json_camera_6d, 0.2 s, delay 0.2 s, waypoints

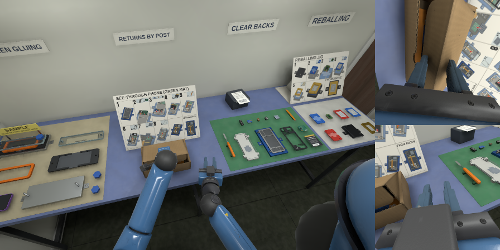R 102 164 820, 9 -53 85, 100 2 -9, 26. L -102 151 829, -13 13 98, -18 -98 10, 39. Base. Camera 830, 0 -66 -75
{"right": {"position": [0.102, 0.164, 0.820], "rotation": [-0.028, -0.851, -0.525, 0.996, 0.022, -0.089], "gripper": 0.026}, "left": {"position": [-0.102, 0.151, 0.829], "rotation": [-0.975, 0.165, -0.151, -0.182, -0.978, 0.105], "gripper": 0.039}, "base": [0.000, 0.000, 0.000]}

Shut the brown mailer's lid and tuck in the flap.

{"right": {"position": [0.151, 0.150, 0.825], "rotation": [-0.003, -0.939, -0.343, 0.956, 0.097, -0.276], "gripper": 0.027}, "left": {"position": [-0.102, 0.165, 0.837], "rotation": [-0.975, 0.166, -0.150, -0.165, -0.986, -0.019], "gripper": 0.037}, "base": [0.000, 0.000, 0.000]}
